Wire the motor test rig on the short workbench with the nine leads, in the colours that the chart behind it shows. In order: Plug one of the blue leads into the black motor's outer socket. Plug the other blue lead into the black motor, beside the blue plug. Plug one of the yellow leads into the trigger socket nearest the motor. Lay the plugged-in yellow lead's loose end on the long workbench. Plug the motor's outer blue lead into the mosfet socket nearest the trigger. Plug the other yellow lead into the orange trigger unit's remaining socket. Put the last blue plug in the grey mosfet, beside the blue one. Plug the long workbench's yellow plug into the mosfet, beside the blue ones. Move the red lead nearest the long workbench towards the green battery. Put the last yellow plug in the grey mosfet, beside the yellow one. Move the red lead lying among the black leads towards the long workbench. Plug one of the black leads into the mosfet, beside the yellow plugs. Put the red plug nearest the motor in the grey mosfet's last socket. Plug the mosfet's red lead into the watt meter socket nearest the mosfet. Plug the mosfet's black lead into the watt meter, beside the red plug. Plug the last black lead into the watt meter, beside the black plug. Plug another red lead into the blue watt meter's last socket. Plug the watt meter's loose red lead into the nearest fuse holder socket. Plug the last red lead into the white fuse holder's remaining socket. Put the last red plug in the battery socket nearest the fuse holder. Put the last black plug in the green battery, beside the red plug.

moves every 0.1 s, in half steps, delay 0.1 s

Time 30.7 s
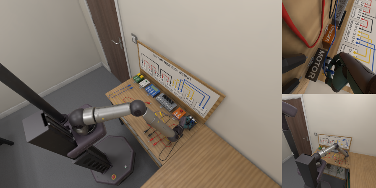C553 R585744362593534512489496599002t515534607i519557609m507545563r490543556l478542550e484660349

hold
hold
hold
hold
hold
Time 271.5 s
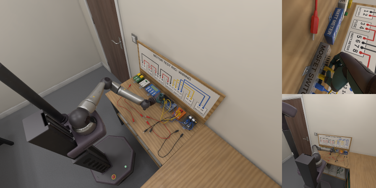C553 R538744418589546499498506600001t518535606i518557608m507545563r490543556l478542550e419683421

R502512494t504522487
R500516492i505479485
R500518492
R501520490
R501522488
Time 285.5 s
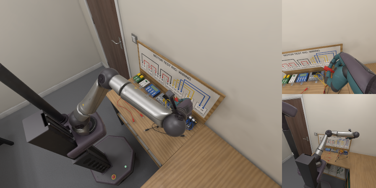C553 R536635345478571566595499533002t518534606i518558608m507545562r490543556l478542550e455602356

R482428512
R485444510i501493497
R488460507t501508496i502492496
R491476504t501509496i502491495
Rt501510495i502490494
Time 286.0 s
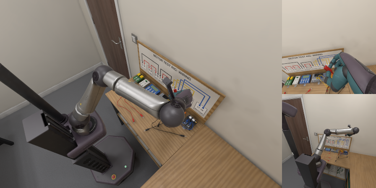C553 R533623347478571566595499532002t518535606i519557608m507545562r490543556l478542550e451599356

Rt501511494i502489493
R498496499t501512494i502488493
hold
hold
hold
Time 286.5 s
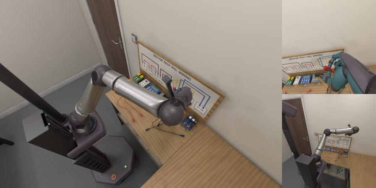C553 R533622347478571566595499532001t517535605i521557608m507545562r490543556l478542550e451599356

hold
hold
hold
R494494500500502500500
R489486501500506500500
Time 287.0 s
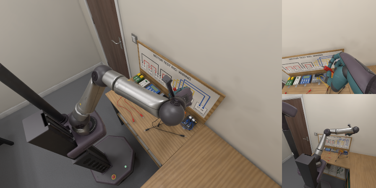C553 R533622347478571566595499532001t517536606i521557608m507545562r490543556l478542550e451599356

R483474502498510499500
R476462504496516499500
R472452505496520501500t503512494i500488492
R469444508496522501500
R467442507494524500500
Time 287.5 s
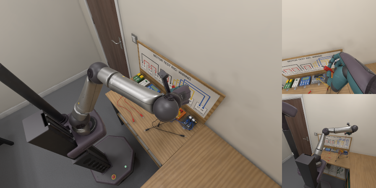C553 R530616348484572567597500524000t517536605i523557608m507545562r490543556l478542550e444594360

R467440507494524498500
R467440507494526498500
R467440507494526498500
R467440506494526498500t504511494i497488492
R465442505496524499500
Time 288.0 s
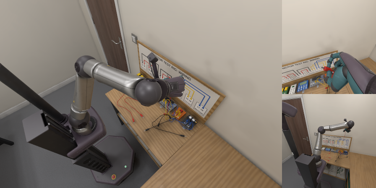C553 R525605350496575566600500506000t517536605i524557608m507545562r490543556l478542550e431589364

R467444506496522499500
R472448505496520501500
R478460504496516501500i502489494
R483472502498512499500
R489484501
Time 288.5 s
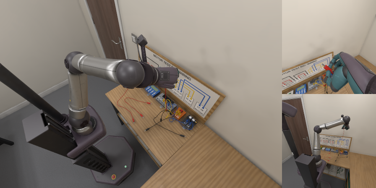C553 R520595351505577564600500492001t519535605i520557608m507545562r490543556l478542550e422587368

R494490498500504500500i500488493
hold
Ri499487492
hold
hold
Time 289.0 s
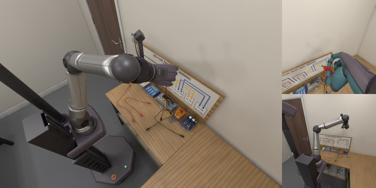C553 R519593351507577563599500489001t519535605i520557608m507545562r490543556l478542550e422587368

R496498499t503512494i502488493
hold
hold
hold
hold
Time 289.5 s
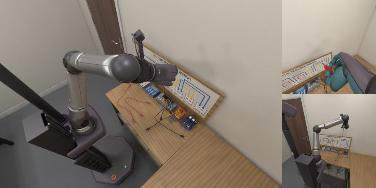C553 R519593351507577563599500490001t520535606i518557608m507545562r490543556l478542550e421587368

hold
hold
hold
Rt500512494
hold
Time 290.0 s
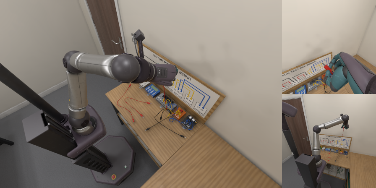C553 R519593351507577563599500490001t520535606i519557608m507545562r490543556l478542550e421587368

hold
hold
hold
hold
hold
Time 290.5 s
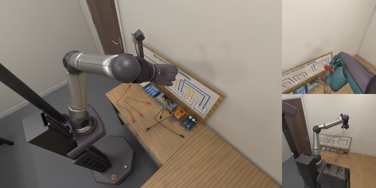C553 R519593351507577563599500490001t520535606i518557608m507545562r490543556l478542550e421587368

hold
hold
hold
hold
hold
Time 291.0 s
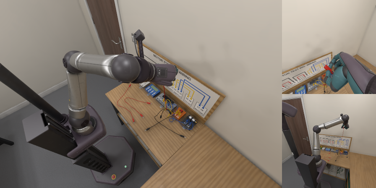C553 R519593351507577563599500490001t520535606i518557608m507545562r490543556l478542550e421587368

hold
R496498493
R495496488500498500500
R492494477500496500500
R490490468500494500500
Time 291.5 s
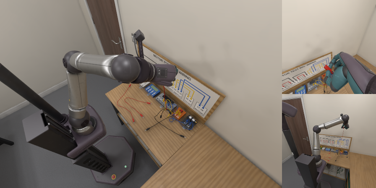C553 R519593351506577563599500490001t520535606i518557608m507545562r490543556l478542550e422587367

R486488459502492501500t500512495
R486486455502492499500
R485486450502490499500
R485486450502490499500
R485486450502490501500
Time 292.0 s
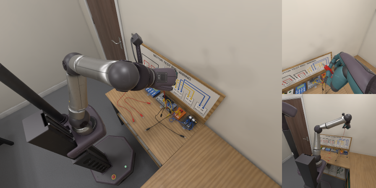C553 R517591343503576564600500496001t519535606i518557608m507545562r490543556l478542550e425585361

R485484450502490501500
R485484450502490501500
R483486450502490501500
R483486450502490501500
R483486450500490500500
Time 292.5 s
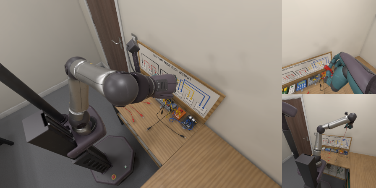C553 R514589333498576566600500502001t518535606i518557608m507545562r490543556l478542550e430586353

R485484450501490498500
R485484450501490498500e518500451
R484484452502490501500e510498447
R483486456502492501500e504496447
R487490465502494501500e501498459
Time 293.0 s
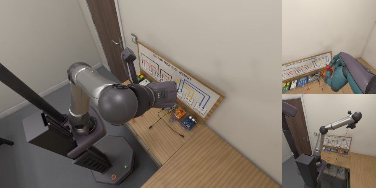C553 R511586324494575566600500510001t518535606i518557609m507545562r490543556l478542550e434586344

R491496479e497498472
R494496490t500508496i502490494e495498482
R497496495500498500500t499504498i501493496e495498488
Rt500504498
hold
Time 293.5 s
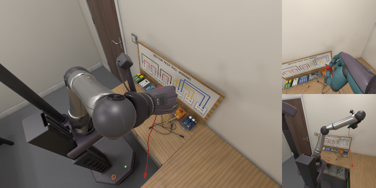C553 R510585320492575566599500512002t517535606i518557609m507545562r490543556l478542550e433585339

R498500499
hold
hold
hold
hold
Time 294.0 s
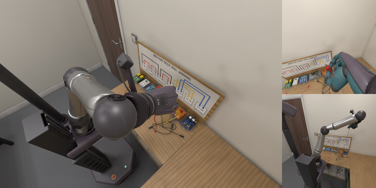C553 R510585320492575566599500512002t518534606i518557608m507545562r490543556l478542550e433585339

hold
hold
hold
hold
hold
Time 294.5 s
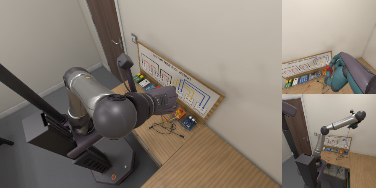C553 R510585320492575566599500512002t518534606i518557608m507545562r490543556l478542550e433585339

hold
hold
hold
hold
hold
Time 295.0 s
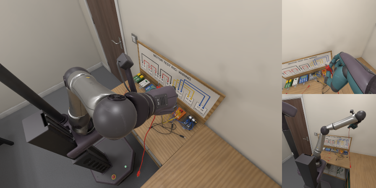C553 R510585320492575566599500512002t518534606i518557608m507545562r490543556l478542550e433585339

hold
hold
hold
hold
hold
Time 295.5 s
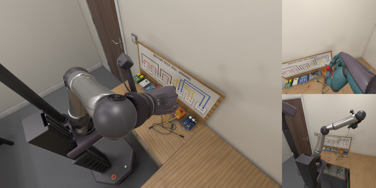C553 R510585320492575566599500512002t518534606i518557608m507545562r490543556l478542550e433585339

hold
hold
hold
hold
hold
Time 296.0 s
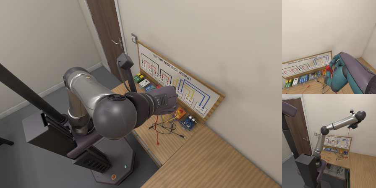C553 R510585320492575566599500512002t518534606i518557608m507545562r490543556l478542550e433585339

hold
hold
hold
hold
hold
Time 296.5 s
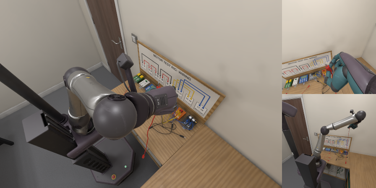C553 R510585320492575566599500512002t518534606i518557608m507545562r490543556l478542550e433585339

hold
hold
hold
hold
hold
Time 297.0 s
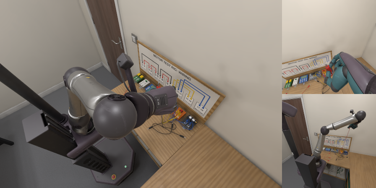C553 R510585320492575566599500512002t518534606i518557608m507545562r490543556l478542550e433585339

hold
hold
hold
hold
hold
